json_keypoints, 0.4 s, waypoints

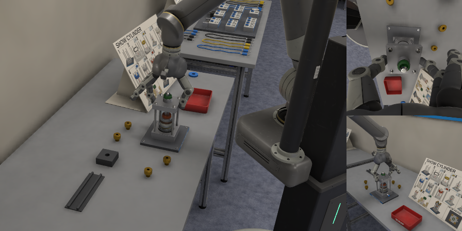R 390 277 152, 2 2 -100, 72 70 3, 77, tips 0 -53 176, 30 112 167, 0 47 178, -30 113 166. Base. Camera -653 909 824, 72 -46 -51, -51 -86 6
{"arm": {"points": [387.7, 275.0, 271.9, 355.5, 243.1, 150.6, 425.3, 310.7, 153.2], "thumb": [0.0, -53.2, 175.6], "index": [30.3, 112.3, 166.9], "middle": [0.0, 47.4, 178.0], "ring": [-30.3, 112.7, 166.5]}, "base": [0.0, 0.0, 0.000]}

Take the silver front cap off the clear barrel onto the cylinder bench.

{"arm": {"points": [387.4, 274.3, 326.8, 360.4, 247.6, 205.7, 419.7, 305.1, 208.0], "thumb": [0.0, -26.6, 171.7], "index": [30.3, 99.1, 175.1], "middle": [0.0, 7.4, 167.9], "ring": [-30.3, 99.1, 175.1]}, "base": [0.1, 0.0, 0.000]}
